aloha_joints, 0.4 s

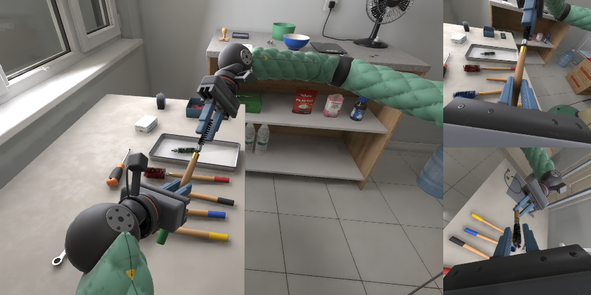R joints 84 55 -74 105 -60 53 75, 799 -151 270, 16 82 -55, 47 43 77, 24. L joints 73 34 -68 91 -52 59 -58, 821 -35 201, -17 -90 -41, -98 18 0, 17. Torso joints 507. Camera 680 308 577, 14 -79 -59, -98 -20 4
[1.278, 0.601, -1.183, 1.594, -0.910, 1.035, -1.007, 0.15, 1.470, 0.963, -1.290, 1.833, -1.044, 0.929, 1.314, 0.22, 0.507]

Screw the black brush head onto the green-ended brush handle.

[1.280, 0.601, -1.182, 1.594, -0.909, 1.036, -1.005, 0.00, 1.377, 0.944, -1.162, 1.835, -1.115, 0.985, 0.429, 0.22, 0.505]
